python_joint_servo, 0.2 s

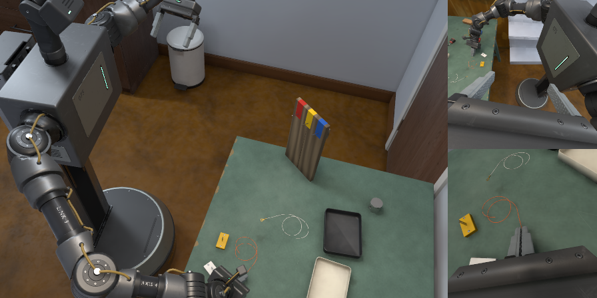R joints 69 48 -90 65 -35 24 -127, 660 -336 816, 36 61 -70, 86 -51 0, 2. L joints 104 55 -49 124 -66 57 -91, 332 176 1279, -22 -74 -64, -94 34 -6, 110. Torso joints 722. Camera 687 -810 2041, -11 61 -78, 98 19 1
right.servo_j([1.208, 0.835, -1.579, 1.134, -0.613, 0.425, -2.218])
right.gripper.move(0.002)
left.servo_j([1.821, 0.964, -0.856, 2.168, -1.146, 0.989, -1.588])
left.gripper.move(0.110)
torso.move(0.722)

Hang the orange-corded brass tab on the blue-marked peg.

right.servo_j([1.220, 0.841, -1.577, 1.146, -0.625, 0.422, -2.212])
right.gripper.move(0.000)
